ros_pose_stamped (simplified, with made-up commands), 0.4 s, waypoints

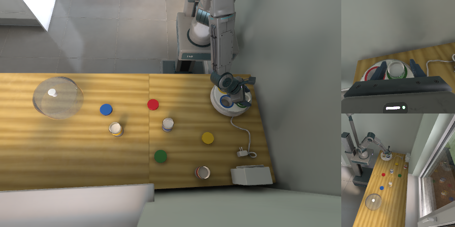R 483 174 117, 10 79 -60, 99 -13 0, 65. Camera 816 -267 827, -34 8 -94, 4 100 8
pose: {position: {x: 0.4828, y: 0.1739, z: 0.1169}, orientation: {x: -0.671, y: -0.592, z: -0.335, w: 0.294}}
gripper: {position: 0.0649}

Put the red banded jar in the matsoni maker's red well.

pose: {position: {x: 0.5472, y: 0.1234, z: 0.1839}, orientation: {x: -0.722, y: -0.523, z: -0.366, w: 0.266}}
